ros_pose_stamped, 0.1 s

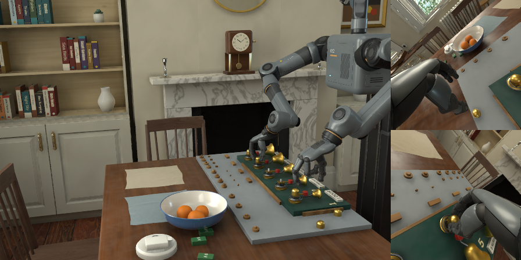R 478 -53 87, 0 0 -100, 49 -87 0, 18, tips 17 29 123, 25 64 125, 6 64 124, -14 43 56. L 473 476 182, 0 0 -100, -100 -4 0, 63, tips 17 -7 124, 27 -86 125, 6 -87 125, -13 -40 67. Base. Camera 1011 1602 654, -14 -96 -24, -99 15 -3
right_pose: {position: {x: 0.4777, y: -0.0528, z: 0.0875}, orientation: {x: -0.967, y: -0.256, z: 0.002, w: 0.000}}
right_gripper: {position: 0.0184}
right_thumb: {thumb_x: 0.0173, thumb_y: 0.0289, thumb_z: 0.1232}
right_index: {index_x: 0.0250, index_y: 0.0636, index_z: 0.1246}
right_middle: {middle_x: 0.0056, middle_y: 0.0639, middle_z: 0.1245}
right_ring: {ring_x: -0.0136, ring_y: 0.0432, ring_z: 0.0562}
left_pose: {position: {x: 0.4735, y: 0.4756, z: 0.1821}, orientation: {x: -0.720, y: 0.694, z: 0.000, w: 0.001}}
left_gripper: {position: 0.0629}
left_thumb: {thumb_x: 0.0170, thumb_y: -0.0071, thumb_z: 0.1236}
left_index: {index_x: 0.0271, index_y: -0.0860, index_z: 0.1249}
left_middle: {middle_x: 0.0056, middle_y: -0.0870, middle_z: 0.1250}
left_ring: {ring_x: -0.0131, ring_y: -0.0405, ring_z: 0.0667}
base: {forward: 0.0000, left: 0.0000, turn_left: 0.000}

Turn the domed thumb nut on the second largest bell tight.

right_pose: {position: {x: 0.4778, y: -0.0527, z: 0.0884}, orientation: {x: -0.964, y: -0.266, z: 0.002, w: 0.000}}
right_gripper: {position: 0.0048}
right_thumb: {thumb_x: 0.0178, thumb_y: 0.0304, thumb_z: 0.1227}
right_index: {index_x: 0.0250, index_y: 0.0631, index_z: 0.1240}
right_middle: {middle_x: 0.0056, middle_y: 0.0635, middle_z: 0.1240}
right_ring: {ring_x: -0.0134, ring_y: 0.0428, ring_z: 0.0565}
left_pose: {position: {x: 0.4736, y: 0.4757, z: 0.1820}, orientation: {x: -0.720, y: 0.694, z: 0.000, w: 0.001}}
left_thumb: {thumb_x: 0.0171, thumb_y: -0.0071, thumb_z: 0.1236}
left_index: {index_x: 0.0272, index_y: -0.0858, index_z: 0.1249}
left_middle: {middle_x: 0.0056, middle_y: -0.0877, middle_z: 0.1249}
left_ring: {ring_x: -0.0133, ring_y: -0.0404, ring_z: 0.0661}
